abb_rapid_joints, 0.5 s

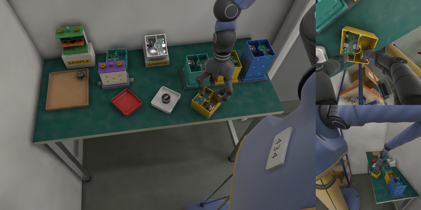R joints 52 101 -102 133 -46 -11 -56, 224 -500 107, -9 24 -97, -97 20 14, 53, tips 0 -62 176, 15 0 171, -15 27 178. Torso joints 893. Base. Camera 286 126 980, 15 -50 -85, -96 -27 -1
MoveAbsJ [52.4,100.6,-102.2,133.1,-46.0,-11.1,-56.0], vmax, fine, tool0;
g_MoveTo 52.6;
Set_thumb [0.0,-61.7,176.3];
Set_index [15.2,0.1,170.8];
Set_middle [-15.2,26.7,178.1];
Set_torso [892.9];
Set_base [0.0,0.0,0.0];

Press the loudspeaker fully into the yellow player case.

MoveAbsJ [51.0,101.8,-104.1,137.3,-43.8,-25.1,-107.0], vmax, fine, tool0;
Set_index [15.2,0.0,170.8];
Set_middle [-15.2,26.9,178.1];
Set_torso [892.1];
